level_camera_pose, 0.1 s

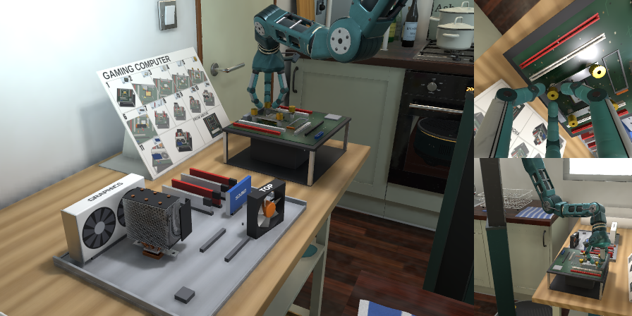R 88 346 1172, 0 100 0, -6 0 -100, 31, tips 0 -23 152, 20 12 152, -21 12 153. Base. Camera 488, 0 41 91, 100 0 0
R522587543500600500494500400031t500500500i500500500m500500500 B500500500

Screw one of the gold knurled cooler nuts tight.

R522587543500600500514500401031m501499500
